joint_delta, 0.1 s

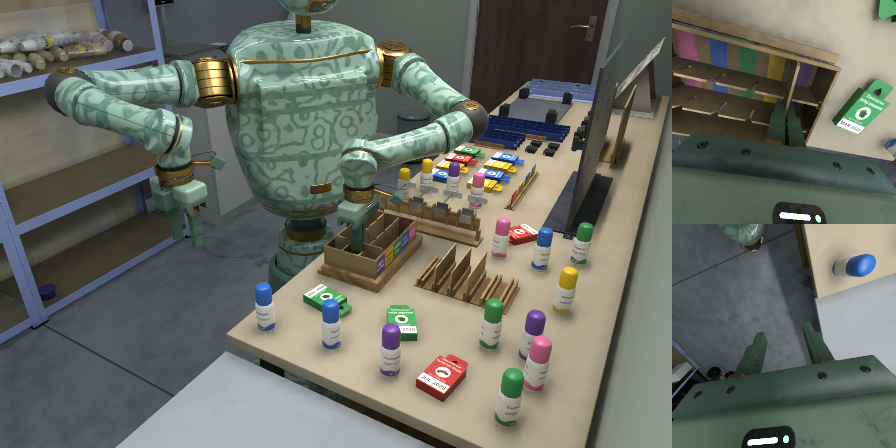R joints 122 72 -119 114 -115 99 -111, 410 -369 187, 0 1 -100, 86 52 0, 51. L joints 83 14 -96 101 107 -101 -22, 392 3 72, 0 0 -100, 61 -80 0, 2. Torso joints 353. Base. Camera 1355 -420 697, -82 31 -48, 37 93 -2

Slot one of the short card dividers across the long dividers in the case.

L487499496493484508498498 B500500500
